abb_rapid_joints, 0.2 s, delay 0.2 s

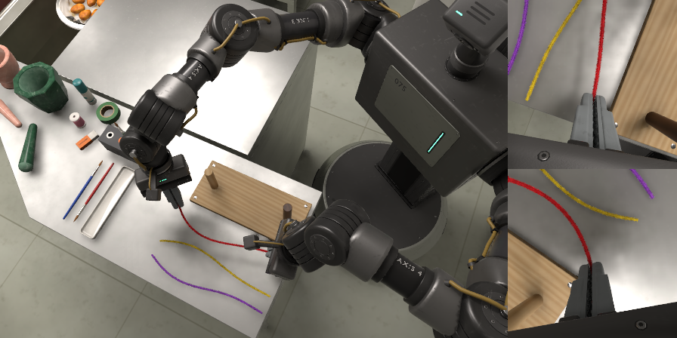R joints 114 11 -115 49 -72 43 -124, 689 -149 923, 8 34 -94, 98 -22 0, 3. L joints 116 20 -98 98 -69 15 -57, 566 72 922, 21 -27 -94, -76 -64 2, 3. Torso joints 538. Base. Camera 645 223 1792, -16 -36 -92, -84 53 -6
T_ROB_R: MoveAbsJ [113.5,11.0,-115.2,48.5,-71.6,43.3,-123.6], vmax, fine, tool0;
T_ROB_R: g_MoveTo 2.5;
T_ROB_L: MoveAbsJ [115.9,20.3,-98.0,97.8,-69.0,14.9,-57.2], vmax, fine, tool0;
T_ROB_L: g_MoveTo 2.5;
Set_torso [538.2];
Set_base [0.0,0.0,0.0];

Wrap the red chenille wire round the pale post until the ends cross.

T_ROB_R: MoveAbsJ [115.7,22.2,-110.4,66.4,-70.6,36.1,-99.3], vmax, fine, tool0;
T_ROB_R: g_MoveTo 0.1;
T_ROB_L: MoveAbsJ [115.7,14.8,-96.5,96.2,-69.1,13.4,-49.5], vmax, fine, tool0;
T_ROB_L: g_MoveTo 0.1;
Set_base [0.2,0.0,0.0];
